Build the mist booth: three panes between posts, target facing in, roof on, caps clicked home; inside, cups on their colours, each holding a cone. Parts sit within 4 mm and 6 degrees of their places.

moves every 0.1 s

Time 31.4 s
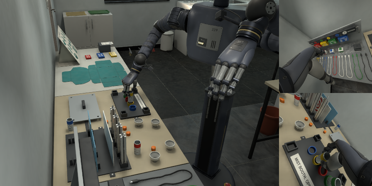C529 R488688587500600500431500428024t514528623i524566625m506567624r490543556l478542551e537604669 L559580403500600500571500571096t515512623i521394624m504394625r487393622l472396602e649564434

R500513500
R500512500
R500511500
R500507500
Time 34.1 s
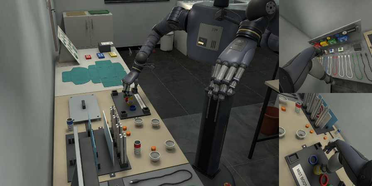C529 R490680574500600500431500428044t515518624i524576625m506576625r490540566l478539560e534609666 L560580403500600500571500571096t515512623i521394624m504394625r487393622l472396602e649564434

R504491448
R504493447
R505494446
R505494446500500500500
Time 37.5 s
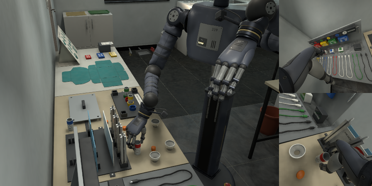C529 R499697479500600500431500428044t515518624i524576625m506576625r490540566l478539560e521647578 L559580402500600500571500571096t515512623i521394624m504394625r487393622l472396602e649564434

hold
Rt500504500i500496500m500497500
Rt500512500i500488500m500489500
Ri500488500m500489500
R500500500t500510500i500490500m500489500
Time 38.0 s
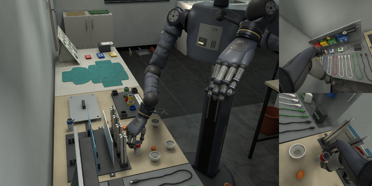C529 R499697479500600500431500428027t515526624i524568626m506568625r490540566l478539560e521647578 L559580402500600500571500571096t515512623i521394624m504394625r487393622l472396602e649564434

Rt501502499i499499499m500500499
Rt501508498i499498499m500499499r500500498l501500498
Rt502515496i498496498m500497498r500500497
Rt501514496i499494498m500495498l501501497
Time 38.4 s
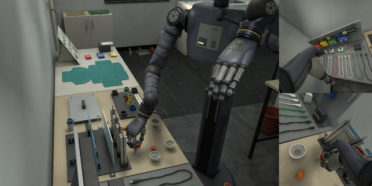C529 R499697479500600500431500428026t515527624i524567625m506568625r490540564l479539558e521647578 L559580402500600500571500571096t515512623i521394624m504394625r487393622l472396602e649564434

Rt501514497i499491498m500492498r500500497
Rr500500497l501500498
Rl500500498
Rt501514496r500500497l500500498
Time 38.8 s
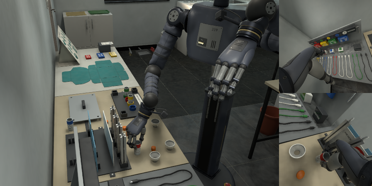C529 R499697479500600500431500428025t515527624i524566625m506567625r490540561l479540555e521647578 L559580402500600500571500571096t515512623i521394624m504394625r487393622l472396602e649564434

hold
R500499500i499493498r500501497l500501498
R500491500
R500481500
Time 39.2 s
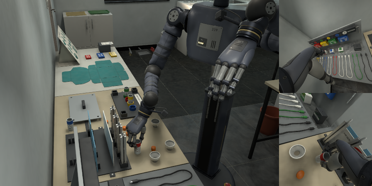C529 R500694479500600500431500428025t514527624i524566625m506567625r490541558l478541553e521647578 L559580402500600500571500571096t515512623i521394624m504394625r487393622l472396602e649564434

R500468500t502514496r500501498l500501498
R500459501
R499462505e489495500
R498470512500501500500r500502499e489496506
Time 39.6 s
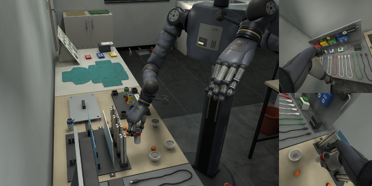C529 R499678480500600500431500428025t515527624i524566625m506567625r490542556l478542551e518645577 L560580402500600500571500571096t515512623i521394624m504394625r487393622l472396602e649564434

R497479527500502500500
R496486542500503499500
R494490551501503499500
R493491554501503500500
